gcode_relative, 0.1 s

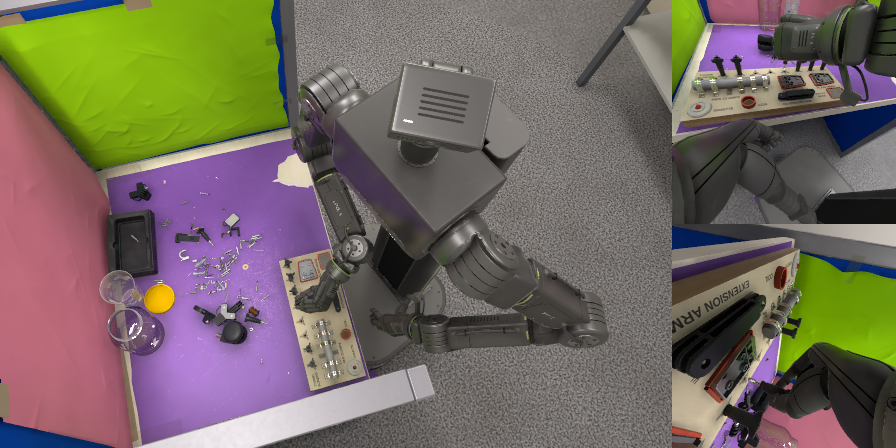R 305 -11 72, 73 -47 -49, 56 83 2, 2, tips 13 28 105, 13 48 106, 5 37 57, -8 35 50, -18 34 46. L 120 127 41, -48 -49 -73, -88 30 38, 81, tips 13 10 103, 18 -89 104, 3 -90 105, -11 -90 102, -24 -88 86. Base. Camera 457 249 1385, -25 -26 -93, -79 61 4

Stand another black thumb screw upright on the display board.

T1 G91 G1 X0.3 Y0.2 Z-1.5 A-0.1 B0.1 C-0.1 S0.0
